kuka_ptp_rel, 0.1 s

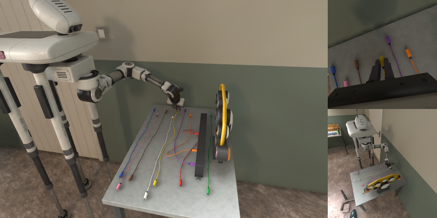R joints -82 93 103 108 -60 -87 -111, 671 346 806, 7 50 -86, 99 -14 0, 11. Torso joints 589. Base. Camera 859 -855 1517, -20 84 -50, 98 22 -3

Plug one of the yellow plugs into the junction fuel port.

PTP_REL {A1 -0.02, A2 0.35, A3 0.01, A4 1.57, A5 0.48, A6 0.97, A7 2.02}
GRIP(0.0)
